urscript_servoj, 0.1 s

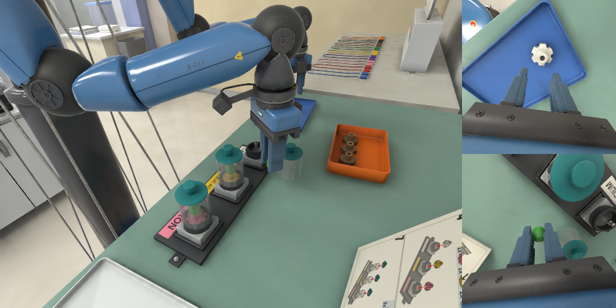R joints -27 16 88 0 -104 -15, 482 -12 111, 0 1 -100, -67 75 1, 20. L joints 35 12 85 0 -97 -85, 432 463 66, 0 0 -100, 77 64 0, 38. Torso joints 831. Base. Camera 574 -387 403, -35 74 -58, 92 39 -7
servoj([-0.4658, 0.2723, 1.5380, 0.0063, -1.8111, -0.2621]) # right
rq_move(201) # right
servoj([0.6129, 0.2077, 1.4872, 0.0012, -1.6974, -1.4922]) # left
rq_move(153) # left
set_torso([0.831])
set_base([0.000, 0.000, 0.0000])

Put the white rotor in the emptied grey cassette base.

servoj([-0.4653, 0.2728, 1.5370, 0.0061, -1.8108, -0.2626]) # right
rq_move(255) # right
servoj([0.6639, 0.2038, 1.4922, -0.0049, -1.6975, -1.5437]) # left
set_base([0.000, 0.000, -0.0002])
